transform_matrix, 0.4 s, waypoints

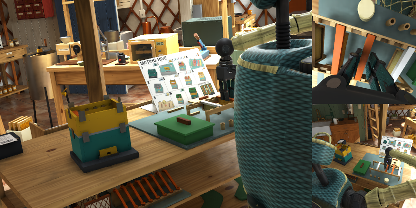R 608 -318 105, 0 0 -100, 4 100 0, 23. Base. Camera -737 1053 654, 78 -56 -28, -60 -79 -10
matrix: -0.999 0.041 0.001 0.608 0.041 0.999 0.002 -0.318 -0.001 0.002 -1.000 0.105; gripper: 0.023
base: 0.000 0.000 0.000

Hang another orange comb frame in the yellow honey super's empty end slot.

matrix: -0.999 0.041 0.002 0.608 0.041 0.999 0.003 -0.319 -0.002 0.003 -1.000 0.104; gripper: 0.009
